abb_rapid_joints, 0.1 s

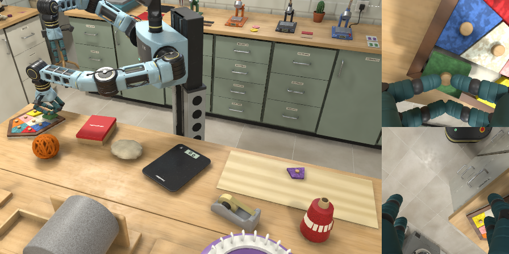R joints 129 46 -110 95 -63 97 136, 470 -221 217, 0 0 -100, 0 100 0, 112, tips 19 -66 131, 19 66 131, -19 66 131, -19 -66 131. L joints 83 -1 -76 45 -102 94 14, 575 -2 35, -3 -4 -100, 86 -51 0, 9, tips 19 13 108, 19 -12 109, -19 -6 108, -19 6 108. Torso joints 635. Base. Camera 570 1390 851, -36 -73 -58, -89 45 0
T_ROB_R: MoveAbsJ [129.3,46.3,-110.1,94.9,-63.1,97.2,135.6], vmax, fine, tool0;
T_ROB_R: g_MoveTo 111.7;
T_ROB_R: Set_thumb [18.6,-65.9,131.2];
T_ROB_R: Set_index [18.6,65.7,131.2];
T_ROB_R: Set_middle [-18.6,65.7,131.2];
T_ROB_R: Set_ring [-18.6,-65.7,131.2];
T_ROB_L: MoveAbsJ [83.3,-1.4,-76.3,44.7,-101.8,93.9,14.3], vmax, fine, tool0;
T_ROB_L: g_MoveTo 8.9;
T_ROB_L: Set_thumb [18.8,13.0,108.5];
T_ROB_L: Set_index [18.6,-12.1,108.6];
T_ROB_L: Set_middle [-18.6,-6.2,107.8];
T_ROB_L: Set_ring [-18.6,6.4,107.9];
Set_torso [635.3];
Set_base [0.0,0.0,0.0];

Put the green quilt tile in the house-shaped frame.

T_ROB_L: MoveAbsJ [82.9,-1.1,-76.5,45.2,-101.9,93.7,13.5], vmax, fine, tool0;
T_ROB_L: g_MoveTo 0.0;
T_ROB_L: Set_thumb [18.9,10.5,106.9];
T_ROB_L: Set_index [18.6,-8.2,106.5];
T_ROB_L: Set_middle [-18.6,-3.7,106.4];
T_ROB_L: Set_ring [-18.6,5.2,107.1];
Set_base [-0.1,0.1,0.0];
